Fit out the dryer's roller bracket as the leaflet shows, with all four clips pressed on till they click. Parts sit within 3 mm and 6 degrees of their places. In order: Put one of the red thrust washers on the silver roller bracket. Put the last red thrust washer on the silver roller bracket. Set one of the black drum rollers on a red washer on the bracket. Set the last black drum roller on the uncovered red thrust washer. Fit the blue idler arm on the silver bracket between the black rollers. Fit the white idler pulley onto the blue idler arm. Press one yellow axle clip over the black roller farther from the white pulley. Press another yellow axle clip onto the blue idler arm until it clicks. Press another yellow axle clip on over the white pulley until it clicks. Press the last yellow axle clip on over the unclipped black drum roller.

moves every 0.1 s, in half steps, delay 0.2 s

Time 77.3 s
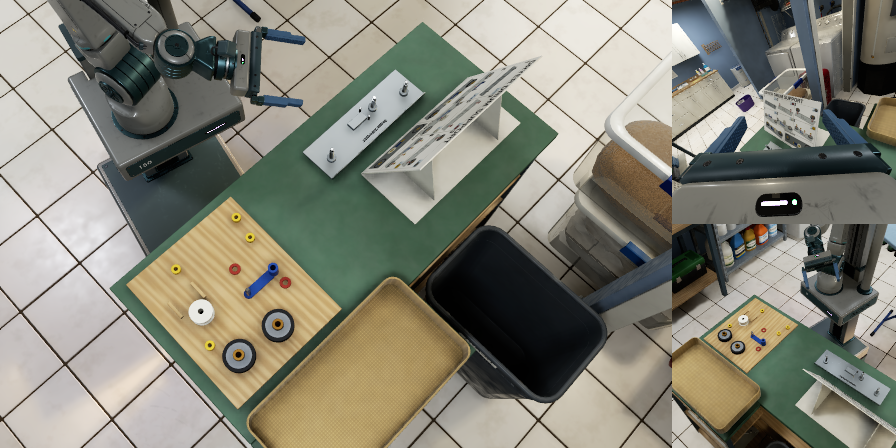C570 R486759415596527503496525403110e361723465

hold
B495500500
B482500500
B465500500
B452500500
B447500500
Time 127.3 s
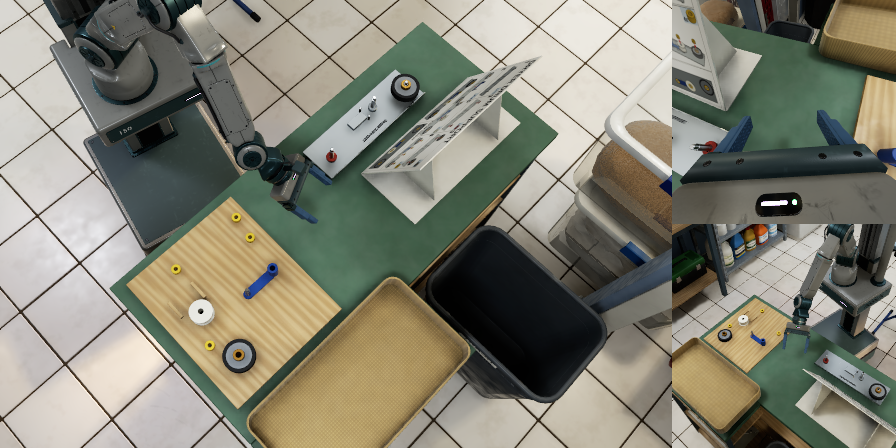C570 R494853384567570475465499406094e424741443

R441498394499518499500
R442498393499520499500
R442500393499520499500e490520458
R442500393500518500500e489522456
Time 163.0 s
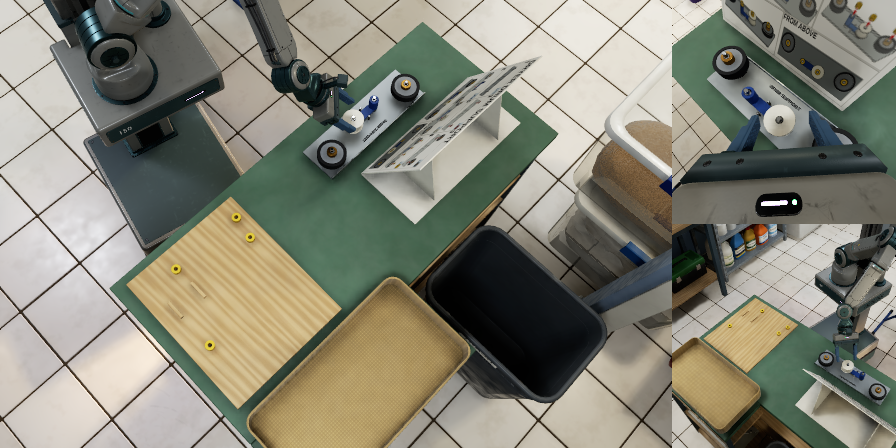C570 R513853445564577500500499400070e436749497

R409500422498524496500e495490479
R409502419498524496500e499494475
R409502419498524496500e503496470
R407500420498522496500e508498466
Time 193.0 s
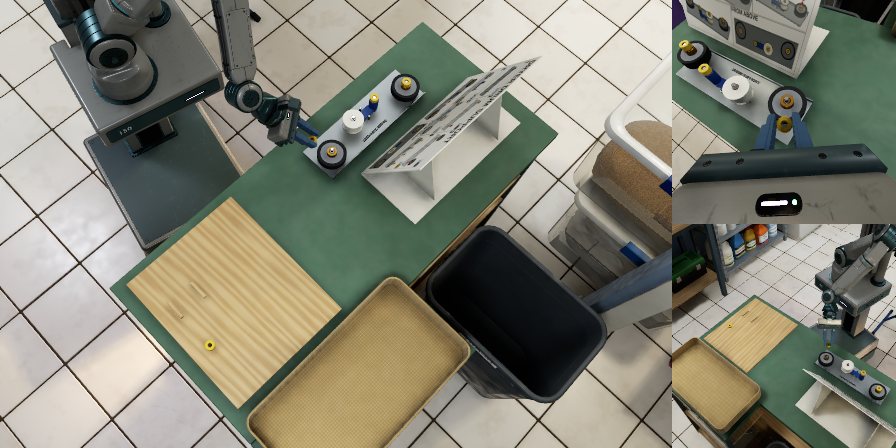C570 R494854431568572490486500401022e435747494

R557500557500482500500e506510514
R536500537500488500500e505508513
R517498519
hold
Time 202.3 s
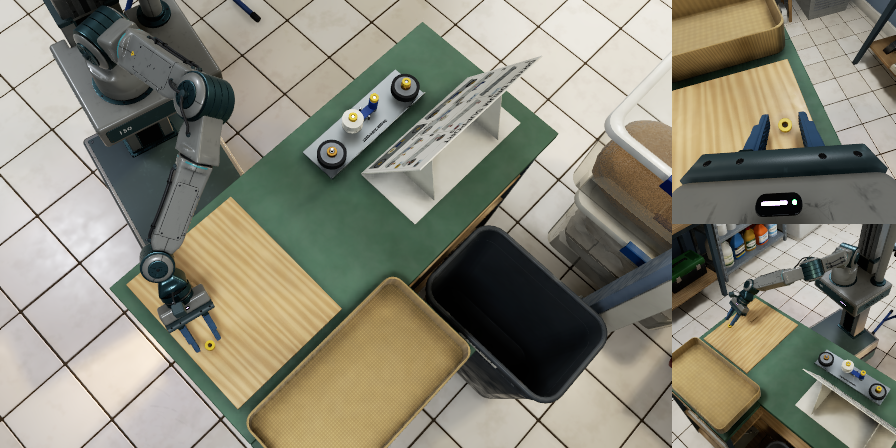C570 R431865305538569438415500448041e436780414

R503520497
R503508500
R500500500
R500500500500500500460
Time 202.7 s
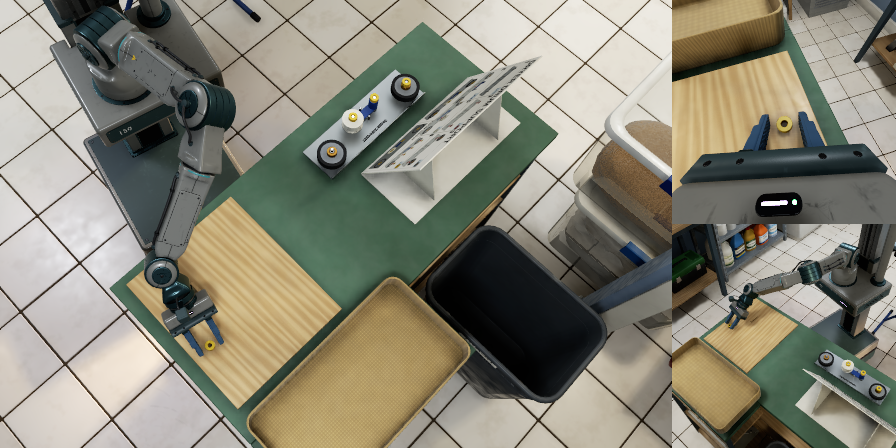C570 R432871304538569438415500448041e436785412

hold
hold
hold
hold
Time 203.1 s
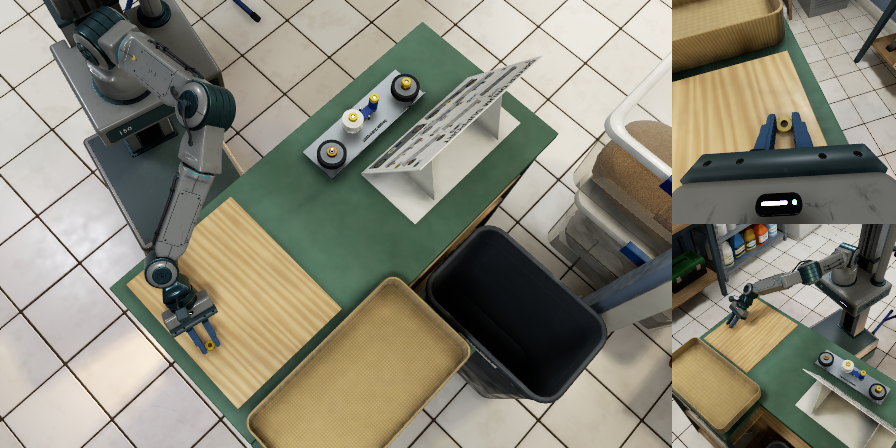C570 R432871304538569438415500448022e436785411

hold
R500484500
R499466501e500482508
R502436507e501462520
R510420518500498500500e499444533
R525424546500490500500e504436545
R543450577500480500500e513444556
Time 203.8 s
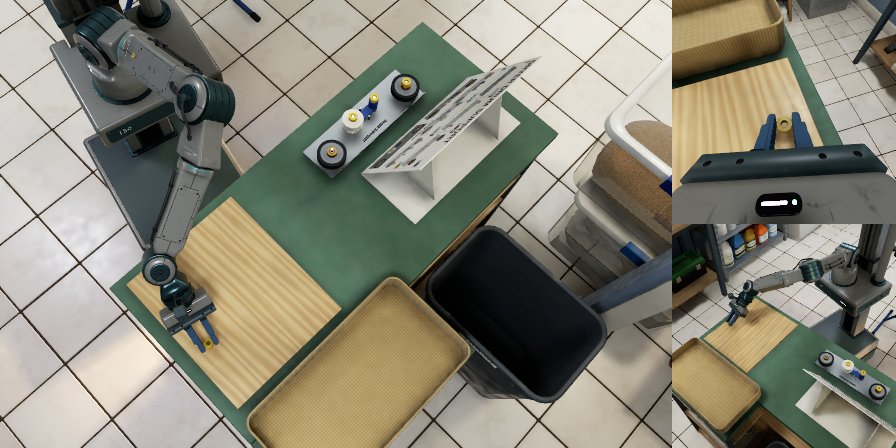C570 R432864305538569438415500448022e436781414

R553476595500476500500e519454562
R558494602501474501500e520464563
R558502605501474501500e519468562
R559502606501474499500e517468563
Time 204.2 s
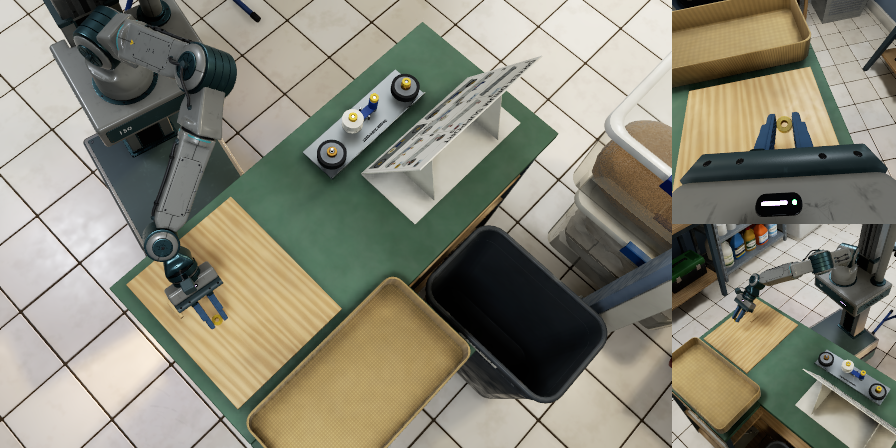C570 R440853318544569442421500439022e439769425

R558502607501476499500e516472562
R556502606500476500500e512474563
R558502605500474500500e510474562
R556502603500474500500e507476562
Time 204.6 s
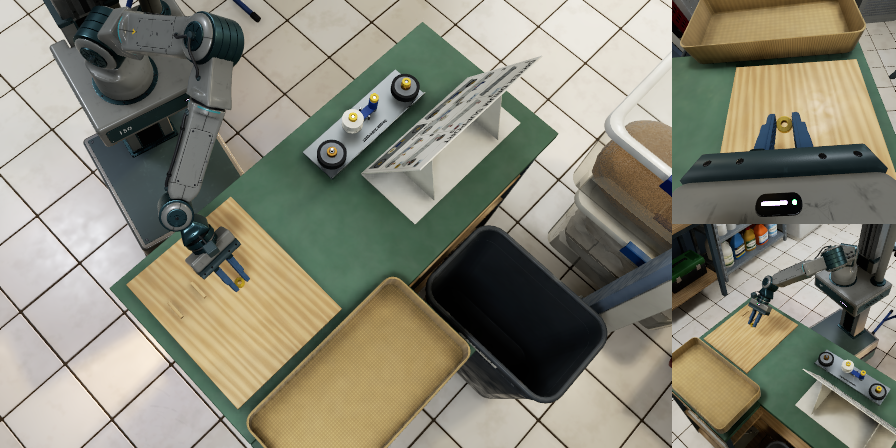C570 R452853340554569451433500426022e442763438

R556500603501476501500e504476562
R556502606501476501500e502478562
R556500606500474500500e499478562
R556502606501474499500e497482561
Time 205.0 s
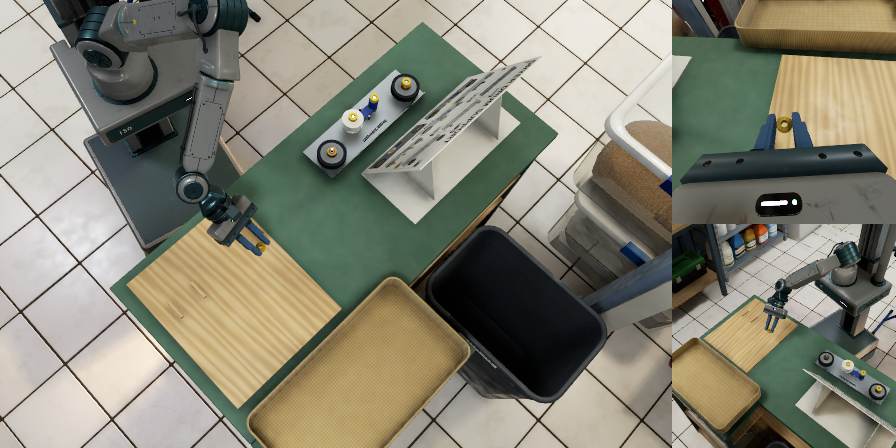C570 R463853361561569461447500415022e444758451

R555500605501476499500e496482560
R555500605500476500500e494482561
R555502605500476500500e493484560
R556502606500474500500e490486557
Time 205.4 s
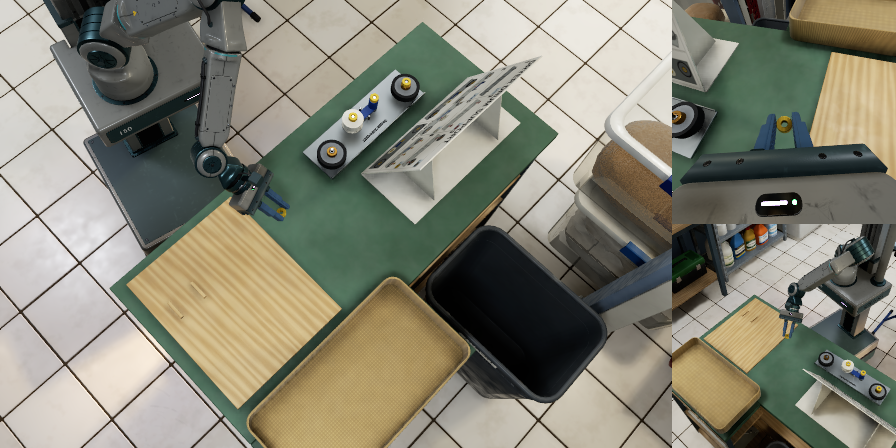C570 R475853383567569473462500407022e443753464

R554500606500474500500e489488555
R554500606500476500500e489488555
R552500602500478500500e489490550
R548500592501478501500e490494543
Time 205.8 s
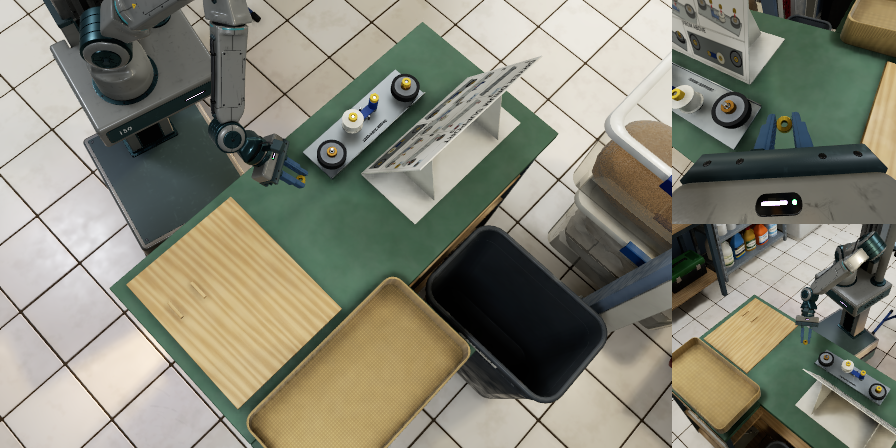C570 R486853404571569485479499402022e442751476

R536500570501482499500
R522500546501488499500
R512500522
hold
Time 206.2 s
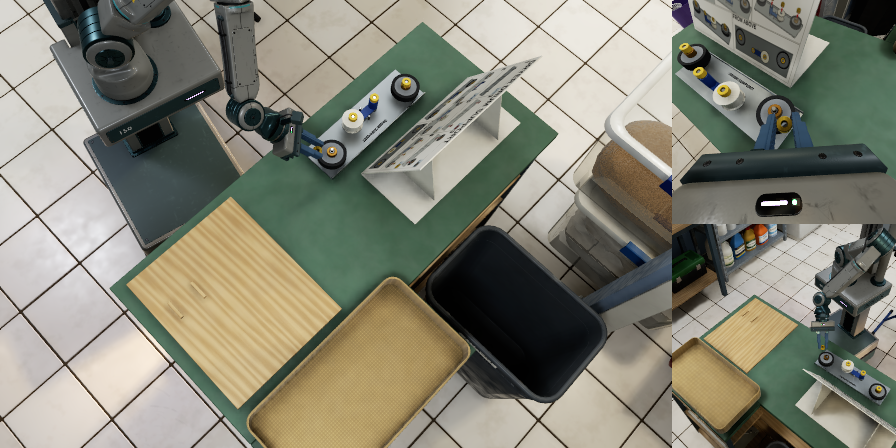C570 R496853423572569495494500400022e440749485

hold
hold
hold
hold
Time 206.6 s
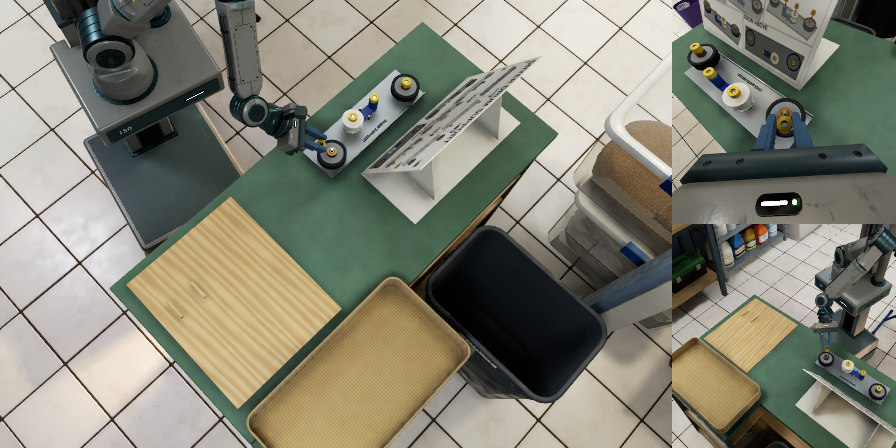C570 R497854426572569497496500400022e439749486

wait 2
R514500500
R527500498
R532504498
R528508499
R518510501
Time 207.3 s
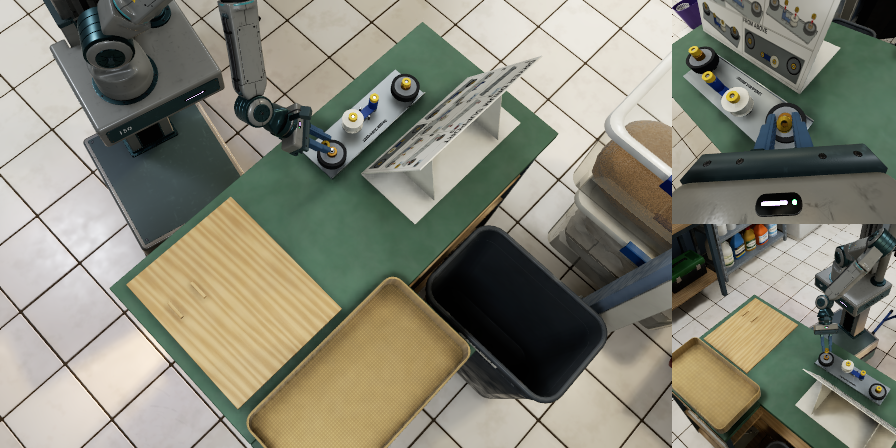C570 R501854425572569497496500400022e440749486

R508508500
R501508499
R500510500
R500510500
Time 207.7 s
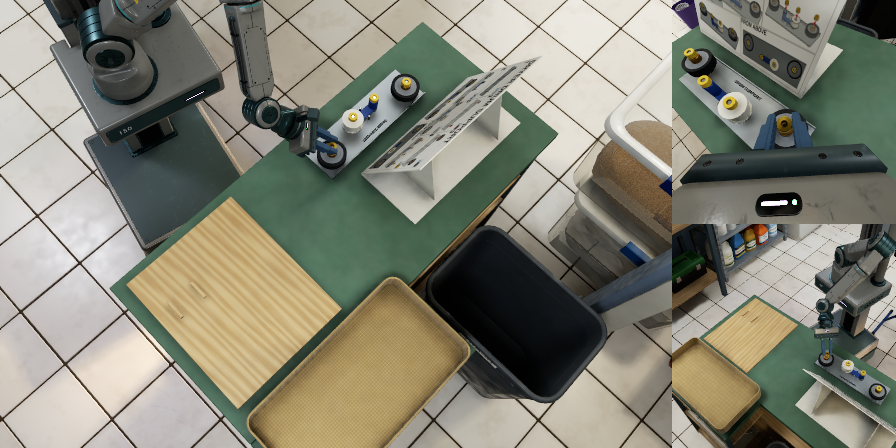C570 R504855425572569497496500400022e442752486

R500508500
R500506500
hold
hold
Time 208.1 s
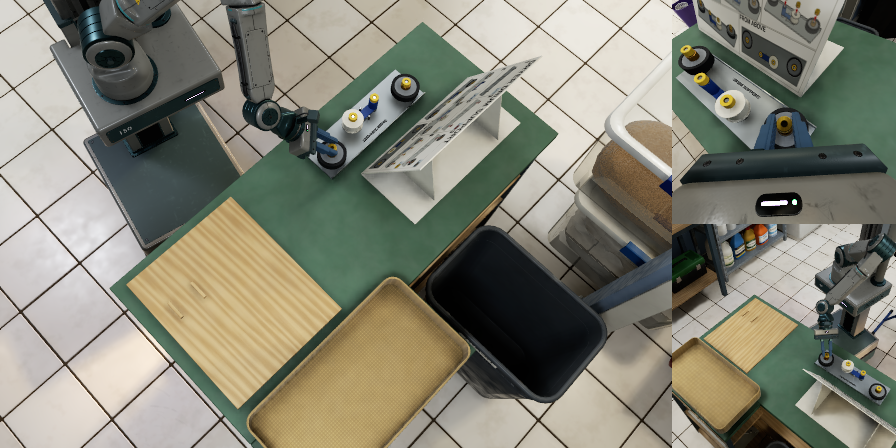C570 R504857425572569497496500400022e443753486

hold
R499504499
R500510500
R500514500
R500512500e510514507
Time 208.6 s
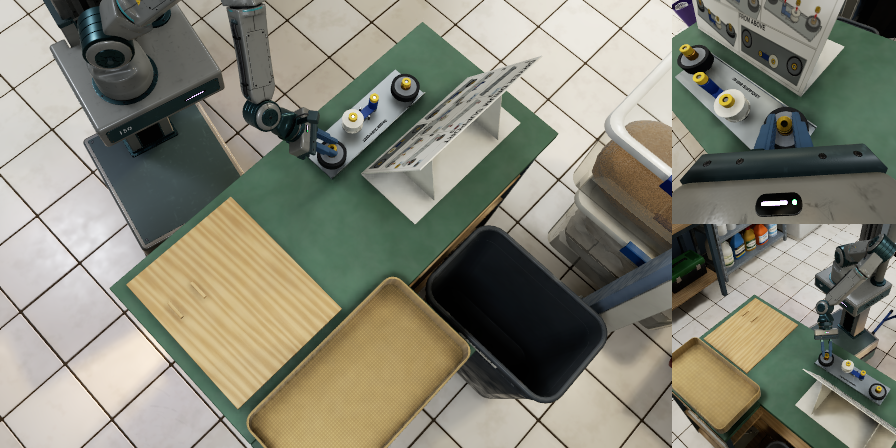C570 R504858425573569497496500400022e444754486

R497516500
R497518500
hold
hold
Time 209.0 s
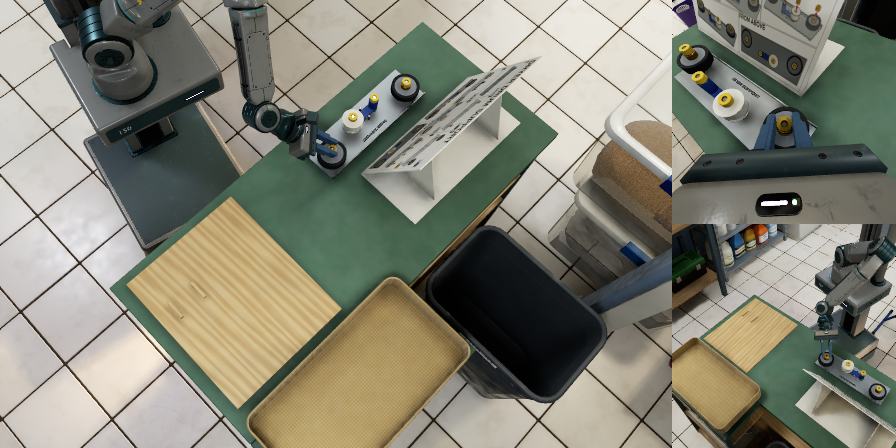C570 R504859425574568497496500400022e445756486

R499512499
R499506499
R499500499
R499496499
hold
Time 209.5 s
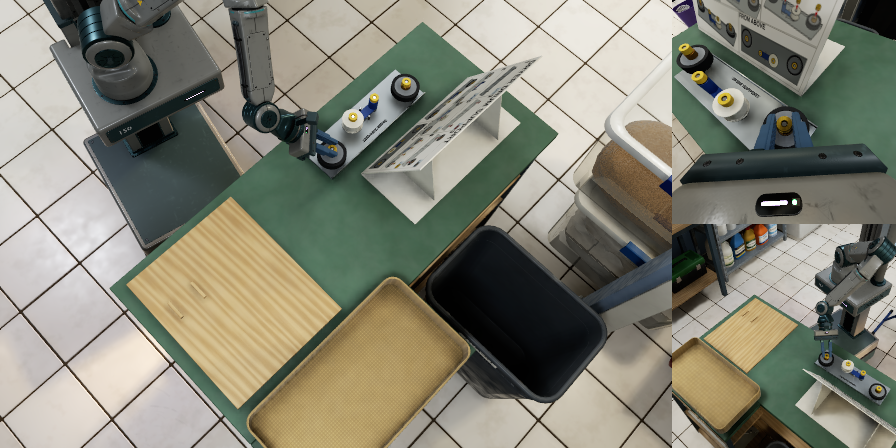C570 R504859425573568497496500400022e445756486

hold
R499494499500500500515
hold
hold
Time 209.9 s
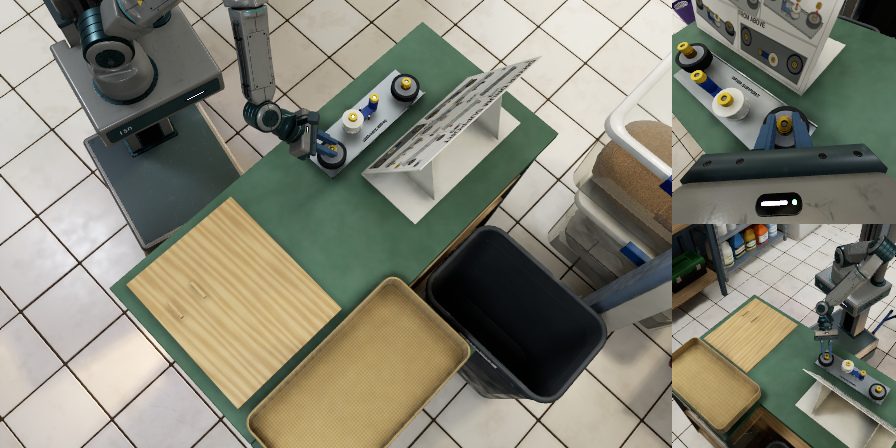C570 R504859425572569497496500400022e444755486

R499502501
R500500503
R499486501
R499468501500500500540
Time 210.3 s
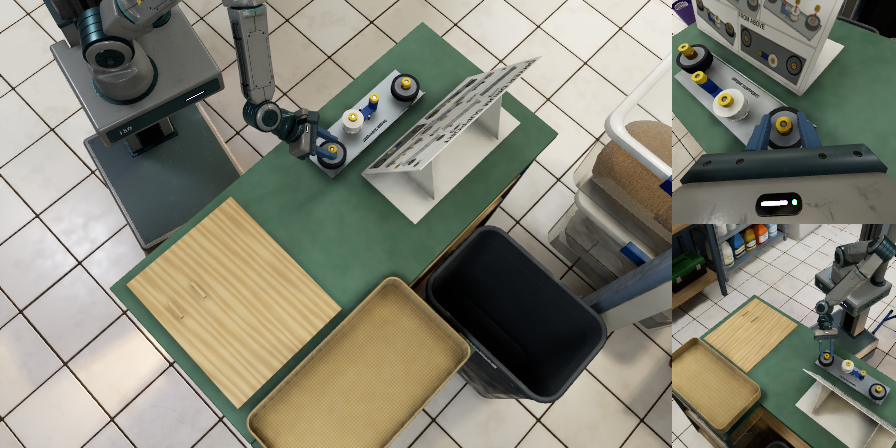C570 R504858425572569497496500400037e444754486

R495440509500500500540
R488418519500500500540e433434516
R478410535500500500533e414426521
R473418546e404428519
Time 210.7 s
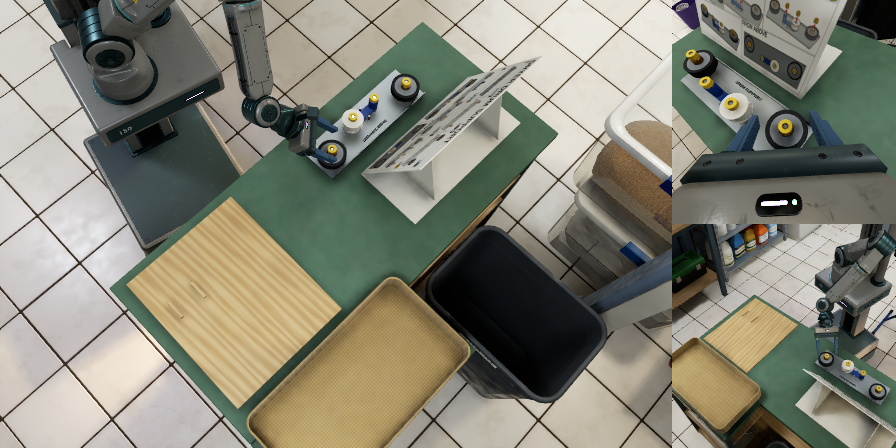C570 R504852426572569497496500400077e439749486

R476440540e420444512
R484462526
R495484511
R499496504
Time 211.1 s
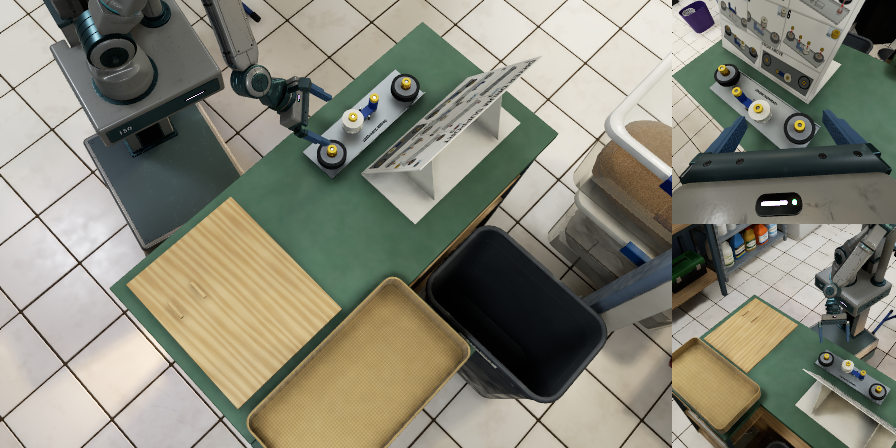C570 R499836434572569497496500400110e422735490

hold
hold
hold
hold
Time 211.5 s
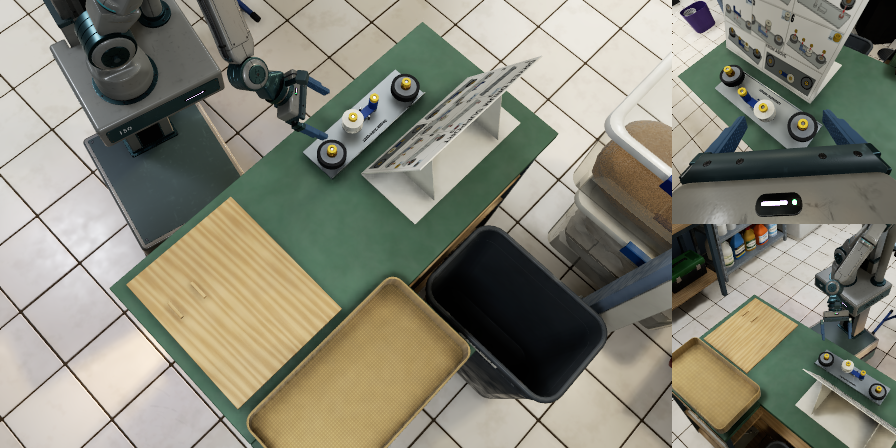C570 R498834435572569497496500400110e418733490

hold
hold
hold
hold
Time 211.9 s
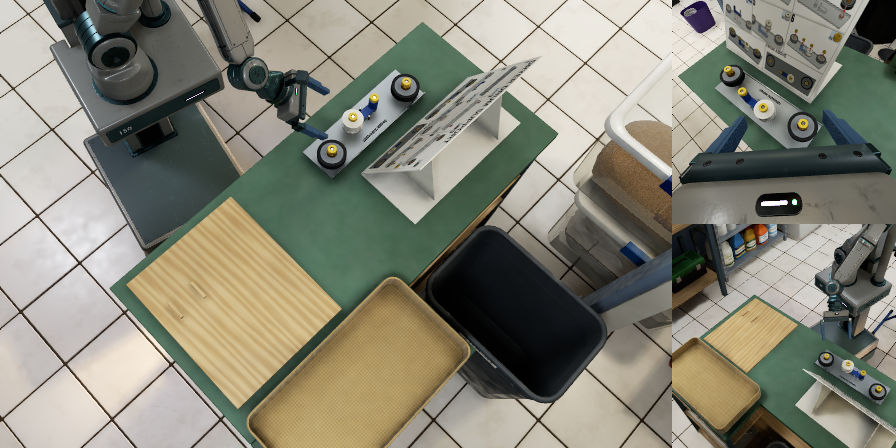C570 R498834435572569497496500400110e418733490

hold
hold
hold
hold
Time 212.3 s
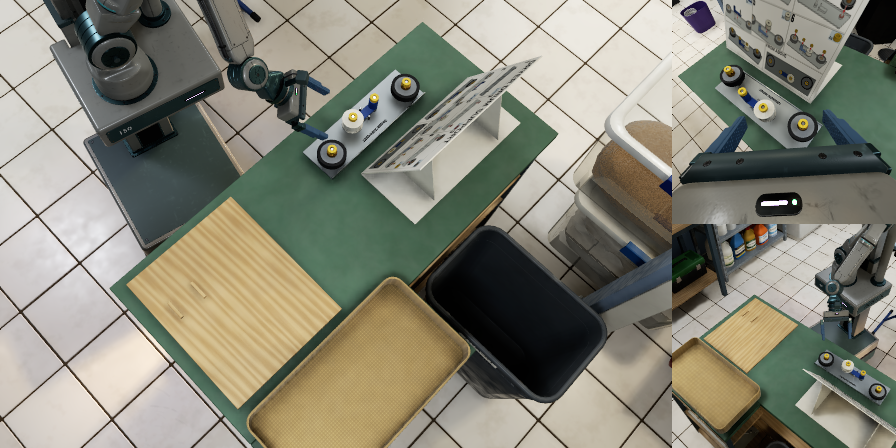C570 R498834435572569497496500400110e418733490

done
